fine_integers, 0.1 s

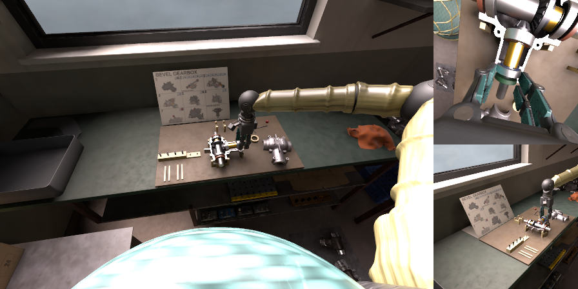R 700 -145 96, 0 1 -100, 99 11 0, 45. Base. Head -2 49. Camera 128 -2 734, 66 -2 -75, -3 -100 0
70010,-14520,9566,-20867,-23305,-127,4531,0,0,0,-310,8513

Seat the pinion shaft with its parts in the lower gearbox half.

70016,-14954,9438,-20745,-23168,-249,3550,3,0,-2,-301,8513
